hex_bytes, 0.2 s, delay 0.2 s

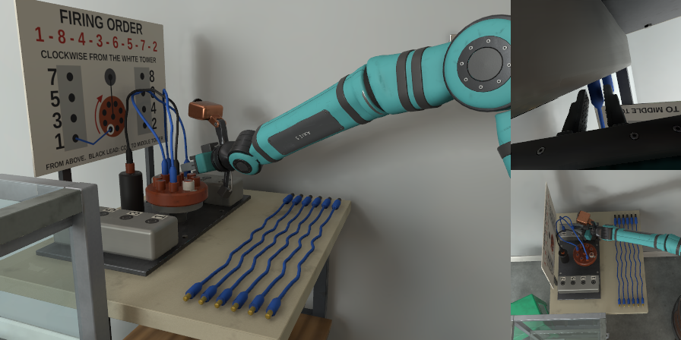R -175 244 1103, -73 29 62, -65 0 -76, 22. Camera 1142, 0 22 97, 100 0 0

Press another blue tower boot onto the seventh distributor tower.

7527F46587CC8037F1D56
